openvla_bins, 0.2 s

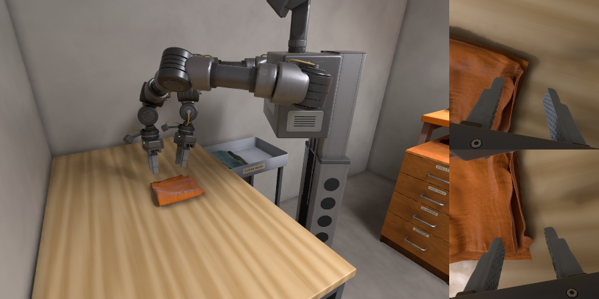R -180 54 1024, -18 98 10, -53 -18 83, 47. L -276 74 978, 4 97 24, -48 -20 85, 48. Base. Camera 1320, 0 -92 -39

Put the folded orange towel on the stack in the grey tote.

133 131 118 139 131 131 122 134 130 119 137 128 128 120 128 128 128
